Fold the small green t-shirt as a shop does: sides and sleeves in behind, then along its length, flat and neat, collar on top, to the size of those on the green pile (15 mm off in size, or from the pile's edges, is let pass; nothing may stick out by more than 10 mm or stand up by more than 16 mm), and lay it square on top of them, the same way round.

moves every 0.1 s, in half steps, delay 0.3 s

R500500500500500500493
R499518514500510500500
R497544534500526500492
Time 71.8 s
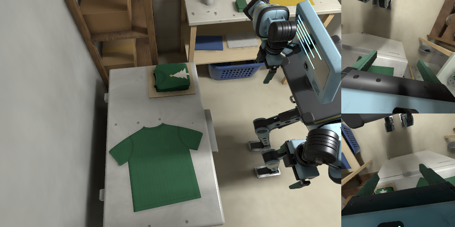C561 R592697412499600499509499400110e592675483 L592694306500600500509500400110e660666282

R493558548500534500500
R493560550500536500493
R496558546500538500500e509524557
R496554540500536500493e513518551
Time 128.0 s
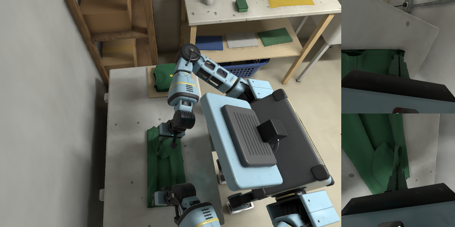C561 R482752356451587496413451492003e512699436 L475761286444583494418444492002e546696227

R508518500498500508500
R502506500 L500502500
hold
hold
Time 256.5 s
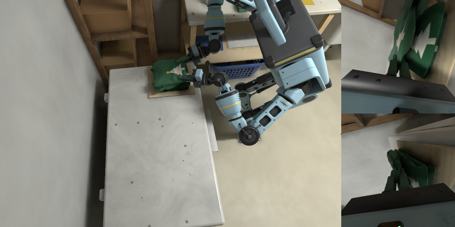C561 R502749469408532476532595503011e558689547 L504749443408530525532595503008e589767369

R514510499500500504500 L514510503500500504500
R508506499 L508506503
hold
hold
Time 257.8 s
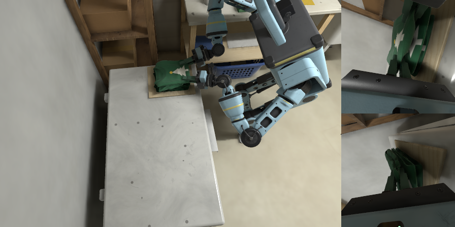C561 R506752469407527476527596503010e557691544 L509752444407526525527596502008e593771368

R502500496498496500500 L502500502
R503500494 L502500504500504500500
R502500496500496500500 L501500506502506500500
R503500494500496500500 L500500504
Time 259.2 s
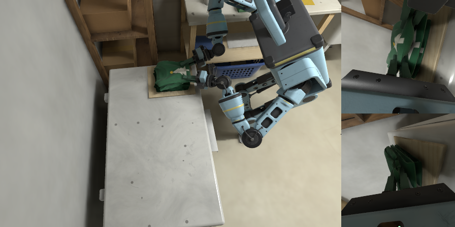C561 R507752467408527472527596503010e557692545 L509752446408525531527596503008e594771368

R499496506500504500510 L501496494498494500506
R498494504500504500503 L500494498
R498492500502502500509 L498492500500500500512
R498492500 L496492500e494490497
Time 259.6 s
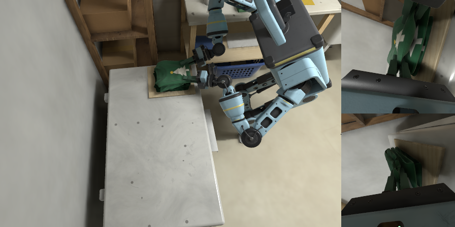C561 R507752469407528475528596503010e557691545 L509752444407526526527596503008e593771368

R498492500500500500510 L496492500500500500508e494490497
R498492500 L498492500e494494499
R498494500500500500508 L498494500500500500508e496496500
L498494500
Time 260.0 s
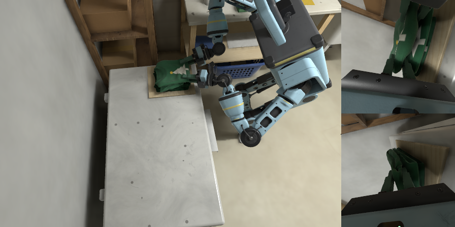C561 R507750469407528477528596503028e557690544 L509750444407526525527596503029e592770369

R498500500 L498498498
R497500506 L499500494
R497500512 L501500488
R497500516 L501500484
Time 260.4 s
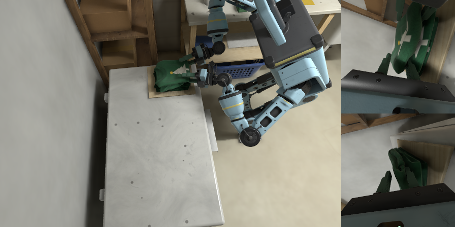C561 R506749469407528477528596503038e558689545 L509749444407526525527596503038e591769368

R498500522 L502500480
R498500526 L502500476
R498500526 L502500474
R498500526 L502500474
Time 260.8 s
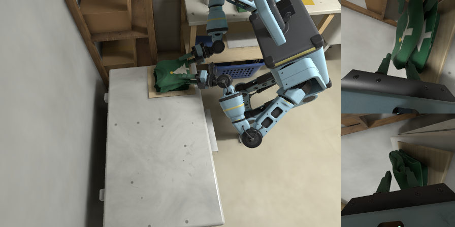C561 R506749472407527477528596503038e558689547 L509749441407526525527596503038e592769367

R498500528 L504500474e518488475
R498500528e501508534 L504500472e518486475
R498502526e499514538 L502500474e518488477
R496502524e499516534 L500502478
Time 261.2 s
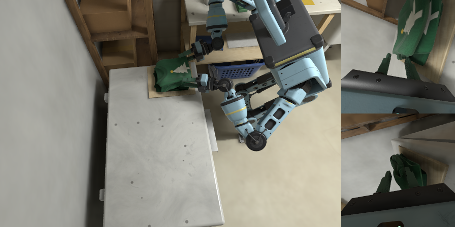C561 R505749477407527477527596503038e559688552 L509749435407526525527596503038e596768362

R496500518e500514528 L502500482
R499500510 L501500490
L500500496
hold
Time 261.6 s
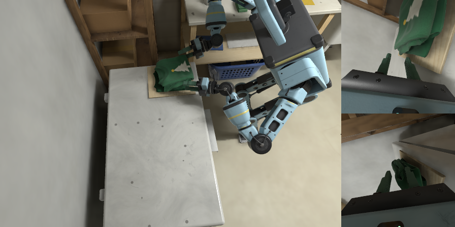C561 R505749483407527477527596503038e559691560 L510749430407526525527596503038e600765357

hold
R500496500
R500492504
R499490510
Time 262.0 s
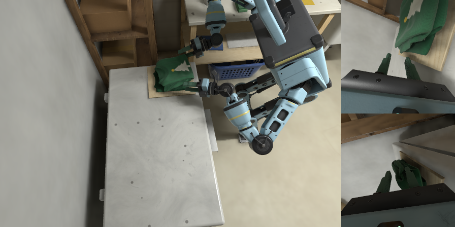C561 R505749484407527477527596503038e559692562 L510749429407526525527596503038e601765356

R499494516500500500503
R496498522
R492500525500498500503
R488504523
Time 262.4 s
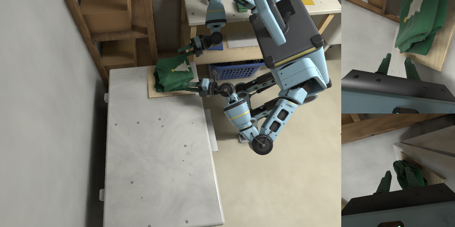C561 R504747486407528477528596503041e560691564 L510749429407526525527596503038e601765356

R485508517500500500506
R481516506e499494490
R480520496e505456444
R485516491e505454436
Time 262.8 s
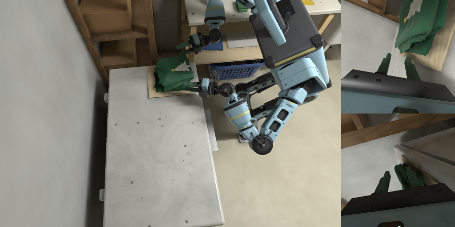C561 R502748490407528476527596503050e561691568 L510749429407526525527596503038e601765356

R489510487e499482460
R495506484e494502479
R502504480e491512487
R504500478e491516493
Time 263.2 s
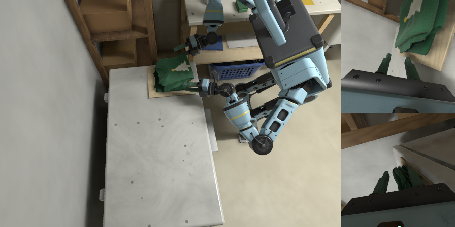C561 R499751489407527476527596504050e562685560 L510749429407526525527596503038e601765356

R506500478e492512497
R508500481e493514493
R506500480e493512493
R506500480e490516495
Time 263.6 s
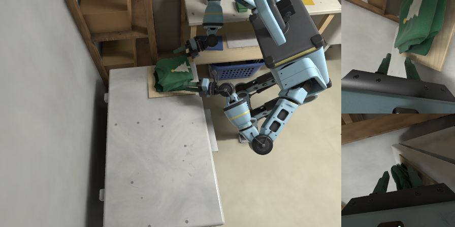C561 R499752485407528477528596503050e560687557 L510749429407526525527596503038e601765356

R506500480e490518495
R505500486
R505500488
R503498488
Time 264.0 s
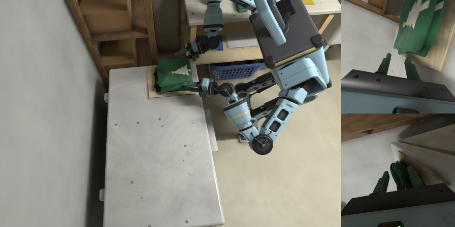C561 R500752481407528477528596503050e558690556 L510749429407526525527596503038e601764356

R501500492
hold
hold
hold
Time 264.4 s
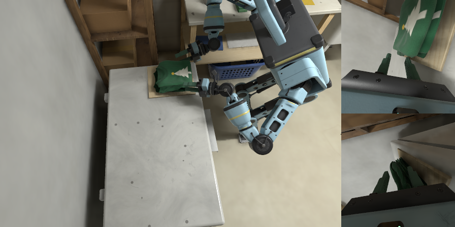C561 R501752478407528477528596503050e557691554 L510749429407526525527596503038e601765356

L499502494498492502488
L499506490496484504474
L497514490494482501500
L497518492496482500481
L494516496496482500500
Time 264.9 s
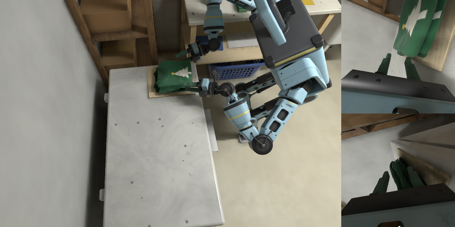C561 R501752478407528477528596503050e557692554 L510749429406525523527596503033e601765357

L494514497496484500500
L494512499496486500500
L496510500496488500500
L497506506498492500500
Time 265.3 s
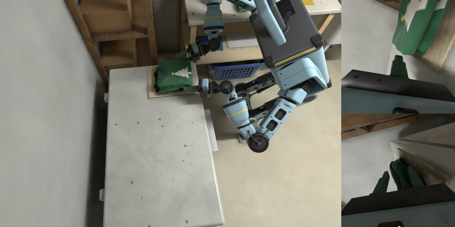C561 R501752478407528477528596503050e557692554 L509752427404525509526597503000e599770362

L497502510500496500500
L499500512500496500500e485500513
L499500512498496500500e485498515
L499500514e488502517
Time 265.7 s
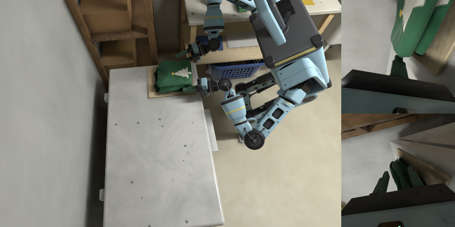C561 R501752478407528477528596503050e557692554 L508754427403526500526597502000e596772366

L499500514e491502513
L499500512
L499500512
L499500508
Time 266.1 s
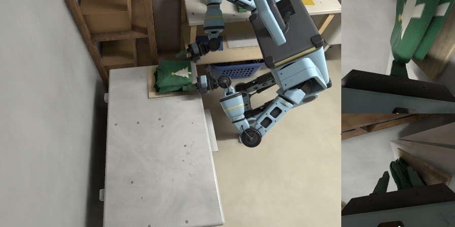C561 R501752478407528477528596503050e557691554 L508754430403526498526597502000e594773369

L500500504
L500500498
L501498492
L501496484
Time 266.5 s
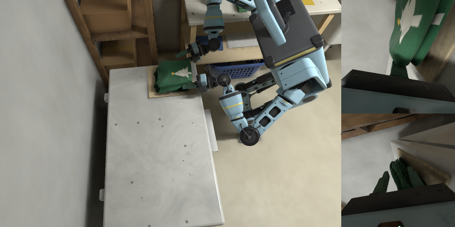C561 R501752478407528477528596503050e557692554 L508754432403526498526597502000e592773371

L502496480
L501498488
hold
hold
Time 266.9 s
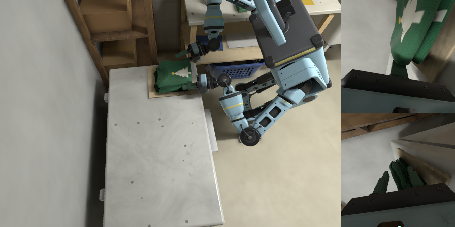C561 R501752478407528477528596503050e557692554 L508754431403526498526597502000e593773370

L496498496500504498510
L495496492498512498511
L495494488498516498500
L495494490498518496504e515472463
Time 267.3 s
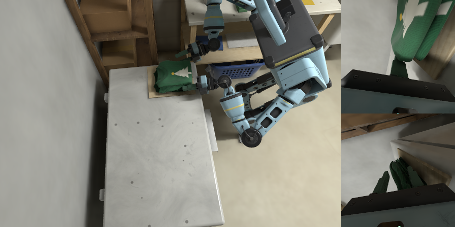C561 R501752478407528477528596503050e557692554 L508754429403526498526597502000e594773369

L493492489498520496500e515466461
L491494489498522496504
L491494489498524496500
L491494489496524496504
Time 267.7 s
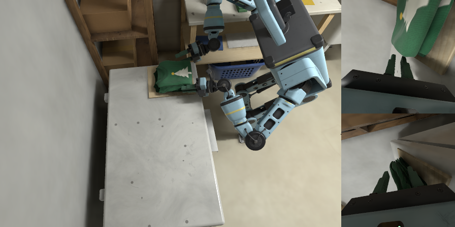C561 R501752478407528477528596503050e557692554 L507752427404528508528596498015e596768363

L491492489496526496500
L491492491499528494503
L489494493499528494500
L488496495497528494504
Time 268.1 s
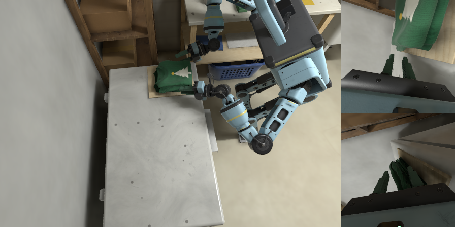C561 R501752478407528477528596503050e557692554 L505751424408531524530595492023e600761355

L488496497496530496500
L488496501496532496504
L488498503496532496500
L488498503496534496503
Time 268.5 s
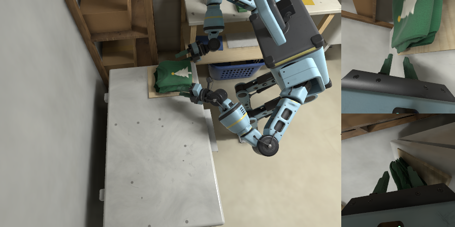C561 R501752478407528477528596503050e557692554 L502750423417536542532593483030e602753350

L488498503496536496500
L488496505496536498504
L488496505496534498500
L490498505496534498504
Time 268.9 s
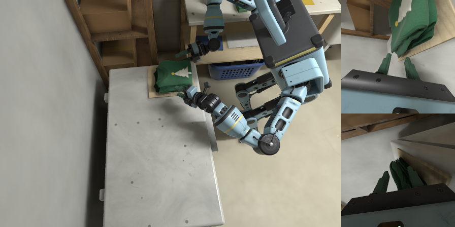C561 R501752478407528477528596503050e557692554 L499749423431540560529592473037e600747349

L490498503496532498500
L490498503496530498504
L490498503496528498500
L490500501496526498503
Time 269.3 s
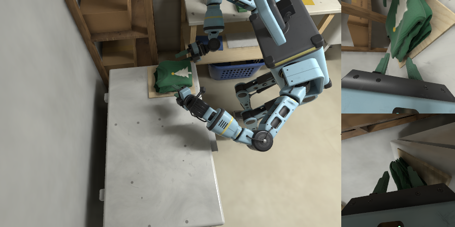C561 R501752478407528477528596503050e557692554 L496748424452543577522590463045e590747356

L492502501496524500500
L492500501496522500504
L492500501498520498500
L494500501498518498500
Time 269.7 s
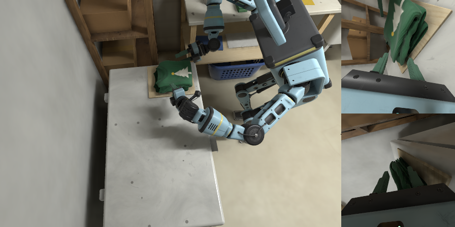C561 R501752478407528477528596503050e557691554 L495747424468545583516589458052e584746362

hold
hold
L500502500500500500500
hold
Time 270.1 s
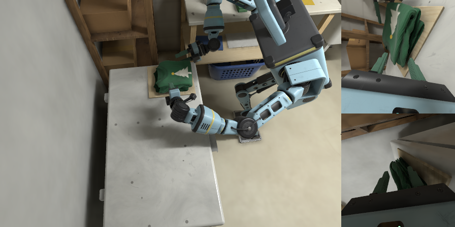C561 R501752478407528477528596503050e557692554 L493747425482546587509589455056e577742369

L500500500
L500500498500500500484
L494506496
L489516493500500500474
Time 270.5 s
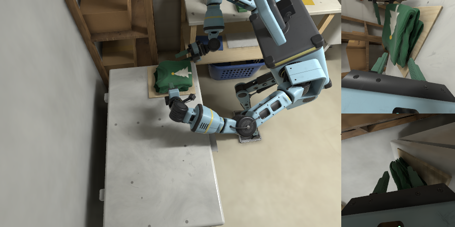C561 R501752478407528477528596503050e557692554 L493748425483547587509589454056e576742370

L485522491
L483526490498500500482
L483528490
L484528495500500500492
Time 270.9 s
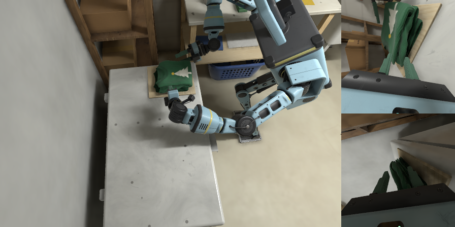C561 R501752478407528477528596503050e557692554 L492749424484546587509589454026e576742371

L484524499
L488520503
L491514509
L495510512
